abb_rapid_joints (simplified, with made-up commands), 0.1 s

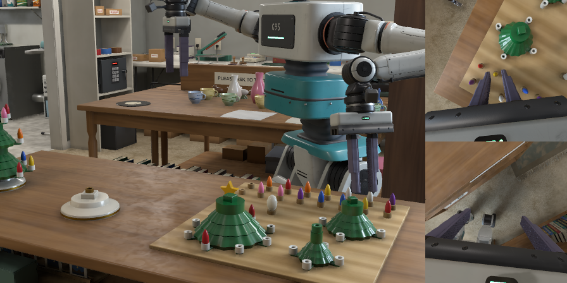R joints 114 44 -94 109 -69 97 -114, 404 -176 1032, 0 0 -100, 0 -100 0, 128. L joints 99 124 -113 136 -120 83 -87, 203 522 830, 6 25 -97, 98 -22 0, 28. Torso joints 329. Base. Camera 955 1465 1203, -37 -90 -23, -92 38 0
T_ROB_R: MoveAbsJ [114.2,43.7,-93.6,109.3,-69.1,96.5,-113.7], v10, fine, tool0;
T_ROB_R: g_MoveTo 128.0;
T_ROB_L: MoveAbsJ [98.8,124.1,-112.6,135.8,-119.7,83.3,-87.1], v10, fine, tool0;
T_ROB_L: g_MoveTo 27.9;
Set_torso [328.8];
Set_base [0.0,0.0,0.0];

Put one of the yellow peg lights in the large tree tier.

T_ROB_R: MoveAbsJ [114.2,43.7,-93.6,109.3,-69.0,96.6,-113.6], v10, fine, tool0;
T_ROB_L: MoveAbsJ [98.4,124.6,-112.9,136.0,-119.8,82.8,-87.1], v60, fine, tool0;
Set_base [-0.1,0.0,0.0];
